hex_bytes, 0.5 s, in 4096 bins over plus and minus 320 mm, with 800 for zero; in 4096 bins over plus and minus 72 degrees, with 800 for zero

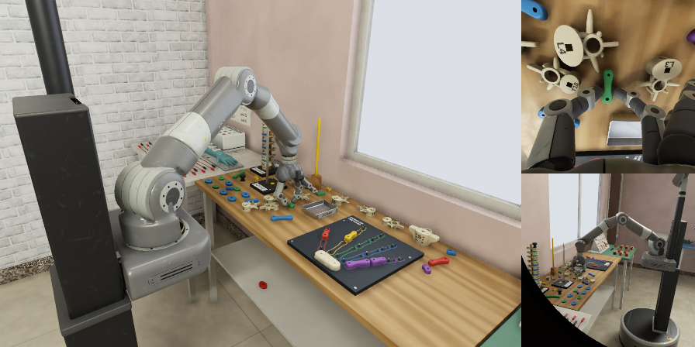R 122 617 1245, 5 100 4, 81 -7 58, 20, tips 0 -22 176, 30 125 157, 0 21 178, -30 122 159. Base. Camera 644, 0 37 93, 100 0 0

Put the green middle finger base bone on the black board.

7FF80180B800800800FFF8008198008008008008007E9800800800800800800800
